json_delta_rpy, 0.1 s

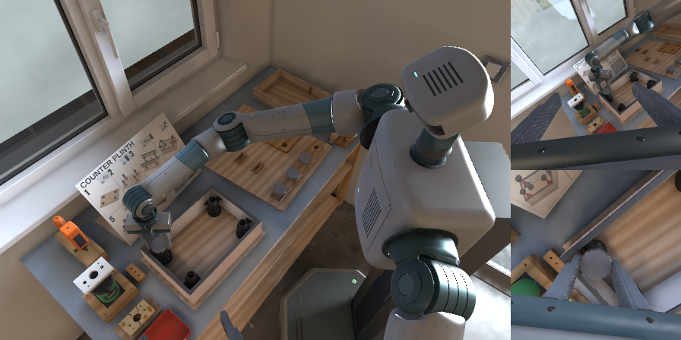R 720 -50 120, 0 0 -100, -100 -8 0, 54. L 506 322 546, 44 -80 -41, -90 -38 -21, 128. Base. Camera 383 482 1205, 2 -62 -78, -100 -4 0

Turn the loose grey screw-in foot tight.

{"right": {"grip": 0.61}}
